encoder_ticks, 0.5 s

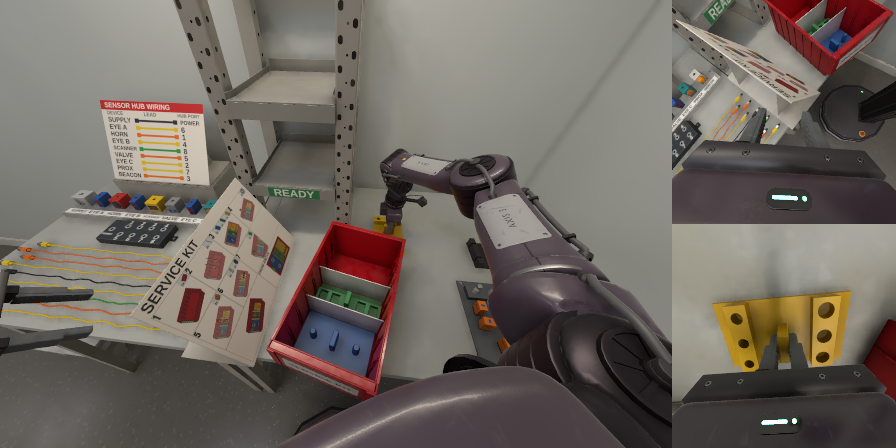R joints 88 39 -123 42 -64 24 40, 584 -459 26, -1 0 -100, -86 51 1, 14. L joints 95 90 -75 121 -72 33 -138, 422 260 306, 22 -60 -77, -97 -7 -23, 50. Torso joints 788. Base. Head -24 45. Camera 130 -33 645, 64 -29 -71, -41 -91 0
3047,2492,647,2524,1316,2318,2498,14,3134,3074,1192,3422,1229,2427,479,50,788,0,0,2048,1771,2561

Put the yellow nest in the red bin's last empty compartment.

3117,2526,655,2583,1257,2299,2491,0,3135,3076,1192,3424,1229,2428,479,50,788,0,0,2048,1773,2561
